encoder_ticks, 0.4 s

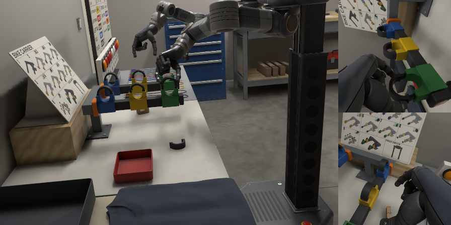R joints 33 85 -71 86 68 -66 61, 602 -46 281, 0 46 -89, 100 0 0, 49, tips 15 3 125, 15 91 125, 6 43 74, -10 40 66, -22 39 59. L joints 31 100 -103 104 44 -103 54, 517 250 227, 0 76 -64, -100 0 -1, 33, tips 15 -13 124, 15 -76 125, 7 -45 63, -10 -43 56, -22 -42 51. Torso joints 576. Base. Camera 551 1531 560, -2 -94 -34, -100 5 -8
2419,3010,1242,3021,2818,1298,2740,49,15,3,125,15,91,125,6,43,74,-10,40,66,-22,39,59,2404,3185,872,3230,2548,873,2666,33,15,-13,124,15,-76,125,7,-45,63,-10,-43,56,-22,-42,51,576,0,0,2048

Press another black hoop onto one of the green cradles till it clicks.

2419,3010,1242,3021,2818,1298,2740,49,15,3,125,15,91,125,6,43,74,-10,40,66,-21,39,59,2402,3172,861,3228,2535,875,2674,17,16,-31,122,17,-58,122,7,-45,62,-11,-43,55,-22,-42,51,576,0,0,2048
